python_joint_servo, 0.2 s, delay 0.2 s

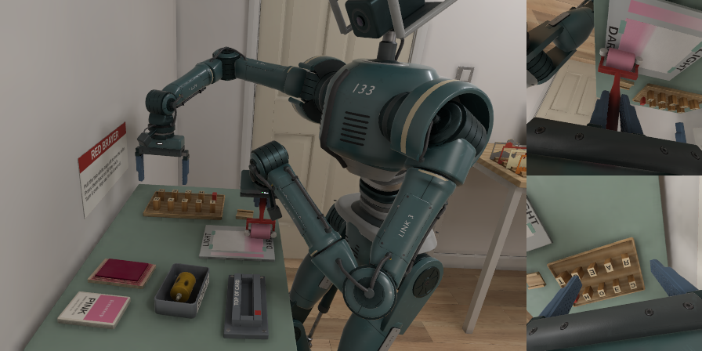R joints 103 54 -116 98 -85 74 -23, 471 -294 109, 0 0 -100, 91 -42 0, 110. L joints 30 14 -50 122 66 -94 -33, 266 -68 118, -24 -61 -76, 93 -37 0, 18. Torso joints 431. Base. Camera 615 698 520, -38 -85 -37, -92 38 7
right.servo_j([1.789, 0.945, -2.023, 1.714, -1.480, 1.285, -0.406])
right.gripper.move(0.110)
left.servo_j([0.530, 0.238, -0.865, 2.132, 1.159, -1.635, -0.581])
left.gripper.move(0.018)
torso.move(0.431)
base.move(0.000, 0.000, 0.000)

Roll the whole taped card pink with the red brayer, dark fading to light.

right.servo_j([1.792, 0.946, -2.022, 1.714, -1.478, 1.288, -0.407])
left.servo_j([0.621, 0.059, -0.973, 2.036, 1.044, -1.703, -0.461])
left.gripper.move(0.000)
torso.move(0.430)
